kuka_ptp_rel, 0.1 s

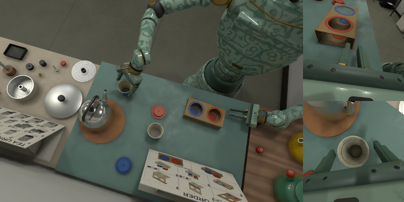R joints 38 57 -33 97 63 -86 -105, 561 -444 76, 48 -20 -85, -39 -92 0, 97. L joints 4 42 -27 115 -101 51 -83, 365 95 41, 21 -90 -38, -97 -23 -1, 19. Torso joints 298. Base. Camera 862 -144 1019, -31 -14 -94, -53 85 5

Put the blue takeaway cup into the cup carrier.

R: PTP_REL {A1 0.26, A2 -0.24, A3 -0.11, A4 -0.39, A5 0.14, A6 -0.13, A7 -0.22}
R: GRIP(94.3)
